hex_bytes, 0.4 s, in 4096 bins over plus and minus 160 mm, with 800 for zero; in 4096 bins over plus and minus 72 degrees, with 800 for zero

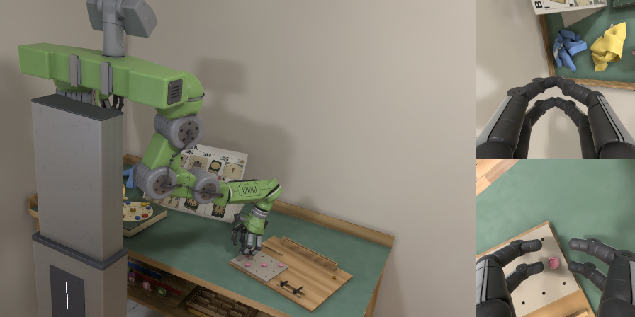R 104 973 1513, -32 94 -14, -42 -1 91, 34, tips 18 -25 130, 18 25 130, -18 25 131, -18 -25 131. L -471 627 2007, 24 85 46, -54 51 -67, 0, tips 19 4 146, 18 -5 145, -18 -5 146, -18 4 146. Base. Camera 1816, 4 37 93, 100 -9 0

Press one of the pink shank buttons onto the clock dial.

7E57D282D800800800BB7800800800800800800800800800800800800800800800800800800FFF800800800800800800800800800800800800800800800
